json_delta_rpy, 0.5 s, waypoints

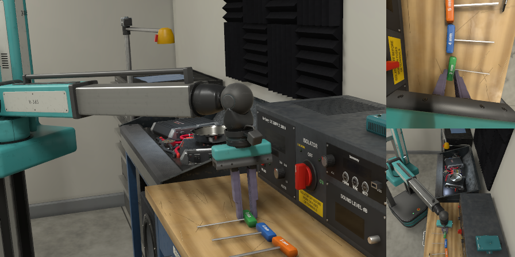R 947 -117 866, 6 0 -100, -77 -63 -4, 21. Camera 1457 -1221 1340, -49 84 -22, 87 49 -5

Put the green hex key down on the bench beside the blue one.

{"arm": {"position": {"x": 0.0, "y": 0.1, "z": -0.2}, "rotation": {"roll": -0.4, "pitch": 0.4, "yaw": 0.0}, "grip": 0.33}}
